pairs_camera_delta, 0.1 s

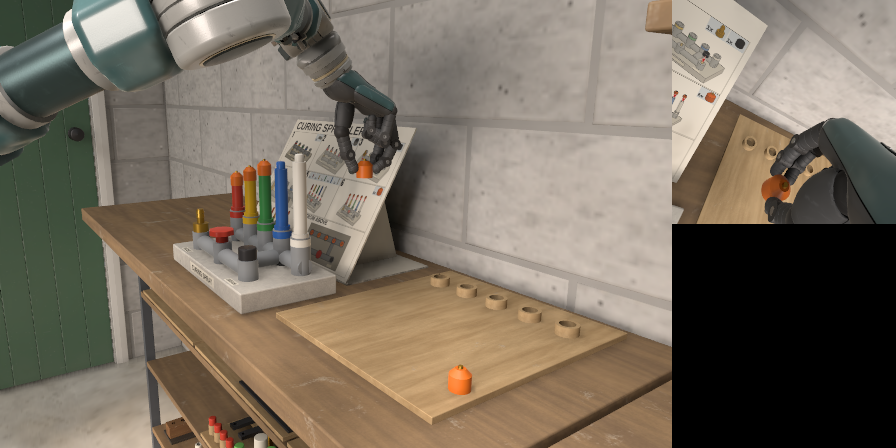R 42 -89 826, 0 97 22, 92 -9 37, 18, tips 15 30 124, 24 63 125, 6 63 125, -10 42 56, -22 42 51. Base. Camera 322, 0 -97 -23

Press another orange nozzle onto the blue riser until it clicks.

position x=-34 y=-32 z=+31 rotation rx=+0.0 ry=-3.4 rz=-0.7 grip=-15 thumb thumb_x=+1 thumb_y=+10 thumb_z=-3 index index_x=-1 index_y=-5 index_z=-2 middle middle_x=+0 middle_y=-4 middle_z=-1 ring ring_x=+0 ring_y=+0 ring_z=+0 little little_x=+1 little_y=+0 little_z=+1 | base forward=+0 left=+0 turn_left=+0.0
